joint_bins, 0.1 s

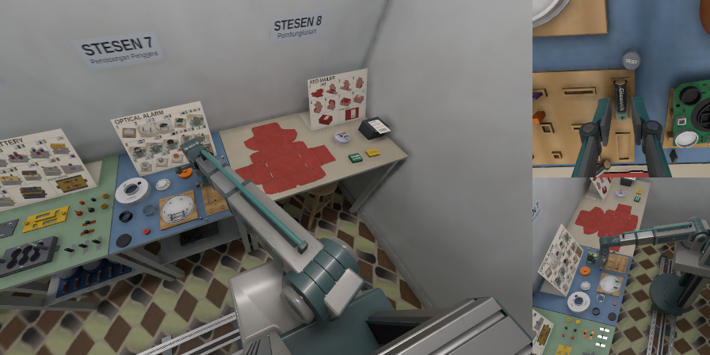R joints -21 84 99 88 0 -84 -68, 649 234 40, 0 0 -100, 100 0 0, 22. Torso joints 630. Base. Camera 24 144 830, 55 -21 -81, -35 -94 0

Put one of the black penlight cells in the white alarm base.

128 127 128 128 128 129 128 58 128 128 128 128
